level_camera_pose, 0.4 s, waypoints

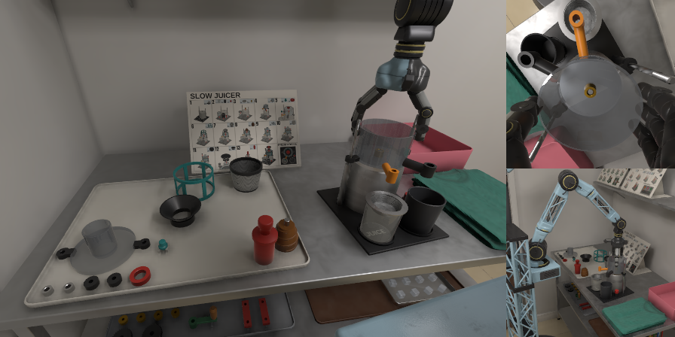R 360 247 639, 0 100 -1, -92 1 39, 133, tips 0 -80 176, 30 71 179, 0 76 178, -30 71 179. Camera 500, 1 51 86, 100 -1 0
R590562410500600499408501539133t500500500i500500500m500500500r500500500

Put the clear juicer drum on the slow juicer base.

R590564410500600499408501539118t500509502i500496500m500490501r500497501
